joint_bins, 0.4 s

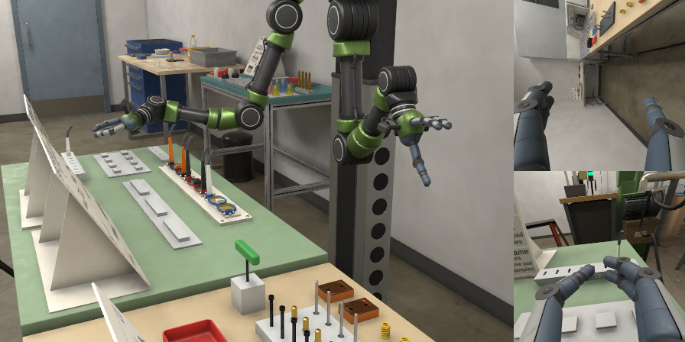R joints 17 15 88 70 -61 30, 754 -297 992, 97 -3 -24, -3 -100 0, 12, tips 0 -15 145, 12 14 147, -12 14 146. L joints 80 0 140 0 -108 0, 163 690 1087, 17 94 -31, -5 -31 -95, 126, tips 0 75 145, 12 -74 147, -12 -74 147. Torso joints 619. Base. Camera 1010 1641 1429, -38 -88 -30, -91 40 -2

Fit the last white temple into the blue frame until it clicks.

136 157 68 147 129 91 25 128 128 128 128 128 128 128 128 128 128 128 128 128 128 128 255 128 128 128 128 128 128 128 128 128 128 128 128 128
